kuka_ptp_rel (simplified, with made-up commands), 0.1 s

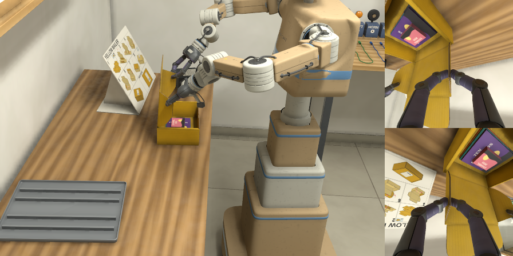R joints 76 32 -82 107 -56 -43 32, 517 -116 193, 65 28 -70, -40 92 0, 0, tips 0 -7 145, 0 5 146. L joints 85 40 -96 102 -38 -23 15, 532 141 194, 57 -41 -71, 59 81 1, 0, tips 0 8 145, 0 -4 145. Torso joints 558. Base. Camera 548 1854 1048, -5 -87 -49, -100 4 3

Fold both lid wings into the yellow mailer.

R: PTP_REL {A1 0.20, A2 -3.84, A3 0.29, A4 -1.41, A5 -5.95, A6 -2.95, A7 8.15}
L: PTP_REL {A1 0.19, A2 -2.30, A3 -0.20, A4 1.00, A5 -2.66, A6 -4.59, A7 6.26}
L: GRIP(0.4)
